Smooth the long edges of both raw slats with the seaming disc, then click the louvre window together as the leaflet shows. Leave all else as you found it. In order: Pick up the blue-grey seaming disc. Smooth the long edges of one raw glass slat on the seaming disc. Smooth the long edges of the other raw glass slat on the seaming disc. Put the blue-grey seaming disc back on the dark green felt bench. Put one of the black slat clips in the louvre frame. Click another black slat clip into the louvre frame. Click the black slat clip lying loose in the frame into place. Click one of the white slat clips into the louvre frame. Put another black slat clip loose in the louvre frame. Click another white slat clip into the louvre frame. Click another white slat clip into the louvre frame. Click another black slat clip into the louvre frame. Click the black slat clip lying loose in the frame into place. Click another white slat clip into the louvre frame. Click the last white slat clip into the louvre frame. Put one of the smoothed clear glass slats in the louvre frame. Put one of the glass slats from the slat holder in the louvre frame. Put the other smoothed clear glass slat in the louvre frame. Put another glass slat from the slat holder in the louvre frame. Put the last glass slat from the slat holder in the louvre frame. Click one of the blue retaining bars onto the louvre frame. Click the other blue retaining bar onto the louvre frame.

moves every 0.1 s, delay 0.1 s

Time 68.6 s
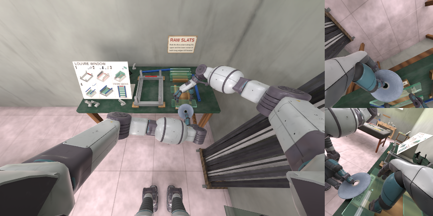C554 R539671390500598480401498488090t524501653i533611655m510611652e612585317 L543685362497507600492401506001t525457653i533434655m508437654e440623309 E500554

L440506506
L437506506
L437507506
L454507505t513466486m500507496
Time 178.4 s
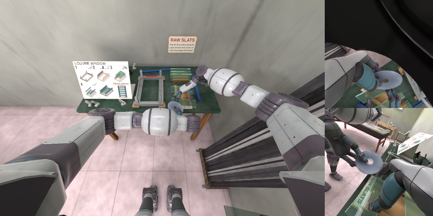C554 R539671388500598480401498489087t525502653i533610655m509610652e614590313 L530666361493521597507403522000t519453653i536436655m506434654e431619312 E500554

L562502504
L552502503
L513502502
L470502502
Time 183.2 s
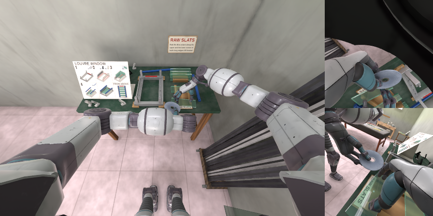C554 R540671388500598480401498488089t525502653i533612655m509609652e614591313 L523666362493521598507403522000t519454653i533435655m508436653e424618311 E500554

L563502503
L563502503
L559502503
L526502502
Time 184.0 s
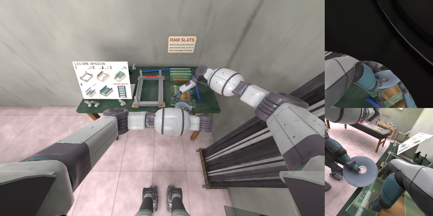C554 R539671388500598480401498488088t526503653i533612655m509610652e614590313 L533666362492521597507403522000t519454653i533435655m508436652e434619312 E500554

L443502503
L475502504
L520503503
L555502503
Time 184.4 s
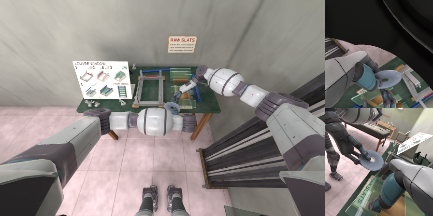C554 R540671388500598480401498488089t525502653i533612655m509609652e614591313 L523666362493521598507403522000t519454653i533435655m508436652e424618311 E500554

L564503503t503471488m499515491
L563502503
L560503503i497517493m498514492
L554502502499504497500i497515493m496513493
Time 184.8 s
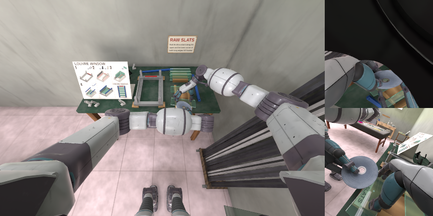C554 R539671388500598480401498488088t526503653i533611655m509611653e613590313 L547666362492521597508403521000t520454653i533436655m512436653e448620312 E500554

L547502501499508493500
L541502502499511490500
L538502502499512489500
L512502502499509492500
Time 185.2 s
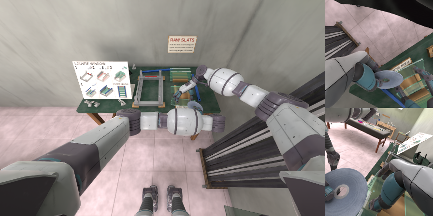C554 R539671388500598480401498488088t526503653i533611655m509611653e613590313 L565666363506521598499402521000t519454653i533436654m512435653e456620312 E500554

L475503502
L447504502m496514492
L439503503
L439502503500501500500
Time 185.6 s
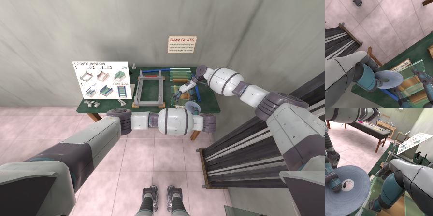C554 R539671388500598480401498488088t526503653i533611655m509610652e614590313 L550666362510521597496403522000t519454653i533436654m512435653e438620312 E500554

L442502503
L474503502t504471488m495515491
L519503503
L554503503
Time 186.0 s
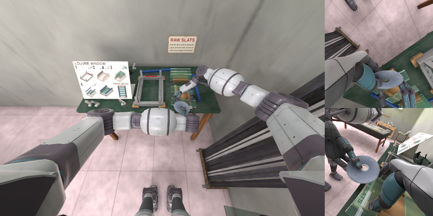C554 R540671388500598480401498488088t525502653i533611655m509610652e614590313 L537666362512521597496402522000t520454653i533436654m512436653e424618311 E500554

L564503503
L562503502
L558502502
L526502502
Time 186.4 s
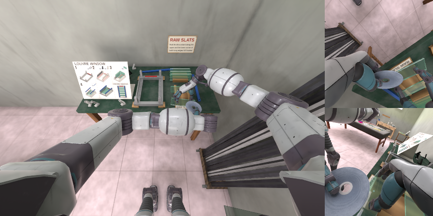C554 R539671388500598480401498488087t526503653i533611655m509611653e613590313 L561666362511521597497402521000t520454653i533436654m512436653e445620312 E500554

L482503502e480498503
L447504503
L438502503t505471488i496514494m495516490
L439502503
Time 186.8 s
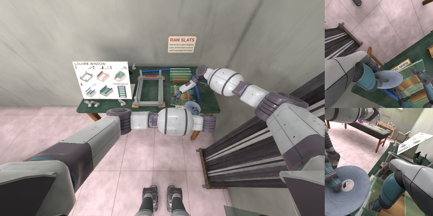C554 R539671388500598480401498488088t526503653i533611655m509611653e613590313 L553666362511521597497402522000t520454653i533436654m512436653e444619312 E500554

L443502503
L475503503
L519503503
L554503503
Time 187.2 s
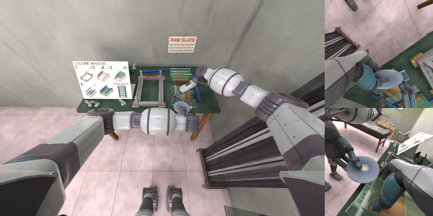C554 R540671388500598480401498488088t525502653i533611655m509609652e614591313 L540666362511521597496402522000t520454653i532435655m512436653e428618311 E500554

L564502503
L562502503
L559502502
L543503502
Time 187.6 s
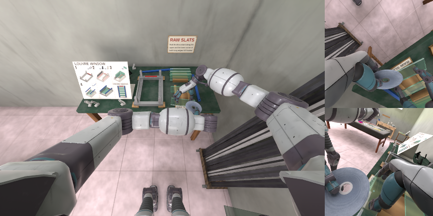C554 R539671388500598480401498488087t526503653i533611655m509611653e613590313 L560666363510521597497402521000t520454653i532435655m512436653e445619312 E500554

L521503502
L504503503
Lt505471488m495517489
hold
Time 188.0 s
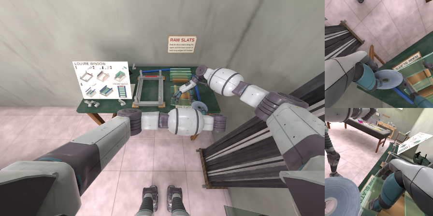C554 R539671388500598480401498488088t525503653i533611655m509610652e613590313 L569666362511521597497402521000t520454653i532435655m511436653e457619312 E500554

L485503502
L462503502
L444503503
L439502503
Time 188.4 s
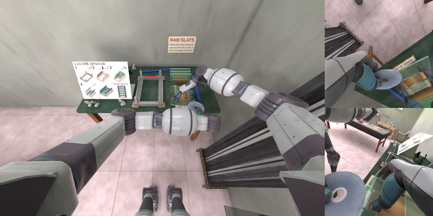C554 R539671388500598480401498488087t525503653i533611655m509611653e613590313 L556666362511521597497402522000t519453653i532435655m509436652e443620312 E500554

L440502503
L443503503
L476503503
L520503504
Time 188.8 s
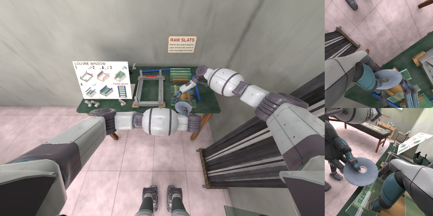C554 R539671388500598480401498488088t525503653i533611655m509610652e613590313 L535666362511521597496402522000t519453653i532435655m509436652e425618311 E500554

L555502503
L563502503
L562503502
L559503502
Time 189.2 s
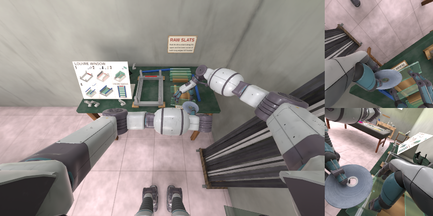C554 R539671388500598480401498488087t525504653i533611655m509611653e613590313 L557666362511521597497402521000t519453653i532435655m509436652e445620312 E500554

L527502502
L482502502
L447503503
L438503503
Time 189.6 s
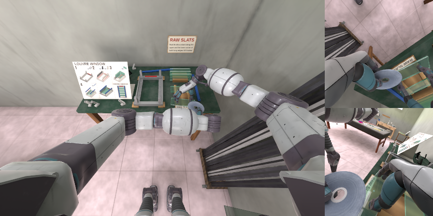C554 R539671388500598480401498488087t525504653i533611655m509611653e613590313 L556666362511521597497402522000t519453653i532435655m509436652e443620312 E500554

L440502503
L443503503
L476502503
L520503503
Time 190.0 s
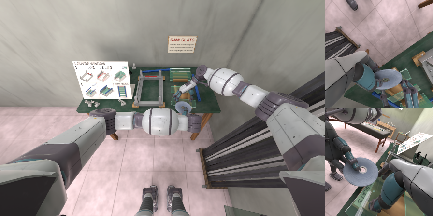C554 R539671388500598480401498488088t525503653i533611655m509610652e613590313 L535666362511521597497402522000t519453653i532435655m509436652e426619311 E500554

L554502503
L563503503
L562503502
L559503502
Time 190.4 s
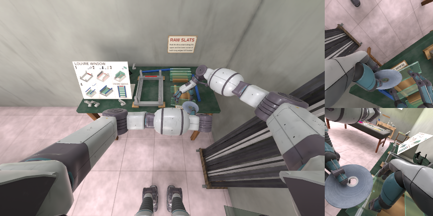C554 R539671388500598480401498488087t525503653i533611655m509611653e613590313 L557666362511521597497402521000t519453653i532435655m509436652e445620312 E500554

L526502502
L482502502e480498504
L447504503
L439503503
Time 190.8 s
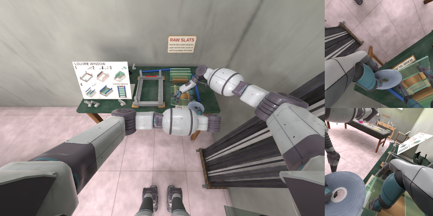C554 R539671388500598480401498488087t525504653i533611655m509611653e613590313 L556666362511521597497402522000t519453653i532435655m509436652e443619312 E500554

L440502503t506472489i498515494
L443502503
L475502503
L519503504
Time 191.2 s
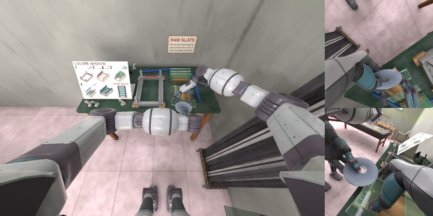C554 R539671388500598480401498488088t525502653i533611655m509610652e614590313 L536666362511521597496402522000t520454653i533435655m509436652e424618311 E500554

L554502503
L563503503
L562503502
L559503502
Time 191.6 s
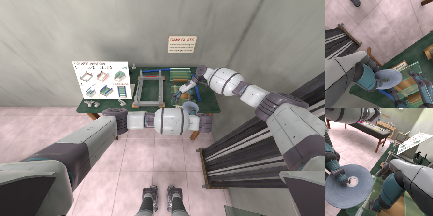C554 R539671388500598480401498488088t525503653i533611655m509611653e613590313 L554666362511521597497402521000t520454653i533435655m509436652e439619312 E500554

L526502502
L482502502
L447503503
L439502503
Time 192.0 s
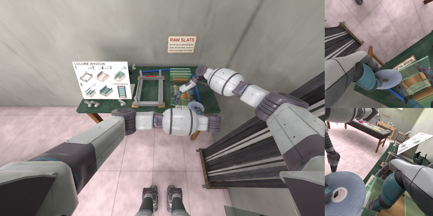C554 R539671388500598480401498488087t525504653i533611655m509611653e613590313 L556666362511521597497402522000t520454653i533435655m509436652e443620312 E500554

L440502503
L442503503i498514494m497518489
L458502503
L480502503
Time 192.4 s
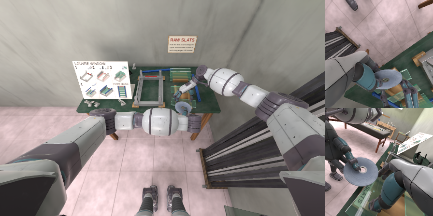C554 R539671388500598480401498488088t525503653i533612655m510610652e613590313 L533666361511521597496402522000t520454653i535436655m510436652e421618310 E500554

Li496512495
hold
hold
hold
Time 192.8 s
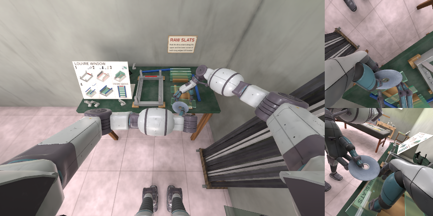C554 R539671388500598480401498488088t525503653i533612655m510611652e613590313 L533665361511521597497402522000t520454653i534435655m510436652e420618310 E500554

L524503504
L548503504
L563503503
L562503502
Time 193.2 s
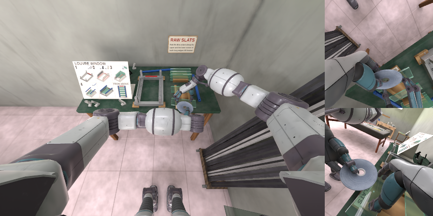C554 R539671388500598479401498488088t525502653i533612655m510610652e613590313 L547666362511521597497402521000t520454653i534435655m510436652e435619312 E500554

L561502502
L556502502498500499500
L532502502493500498500
L505502502487500498500
